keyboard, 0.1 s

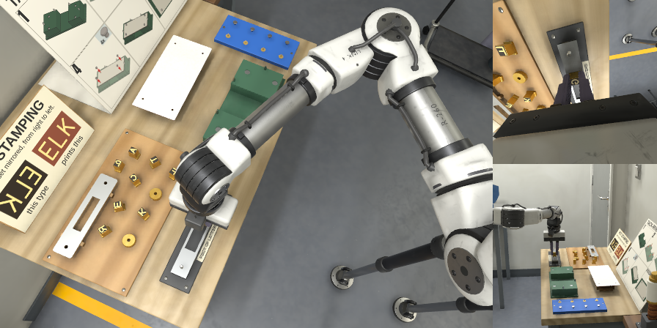R -11 724 199, -1 100 0, 93 0 -37, 15. Base. Camera 771, 9 91 40, 99 -10 0

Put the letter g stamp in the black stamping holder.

> f2 x15
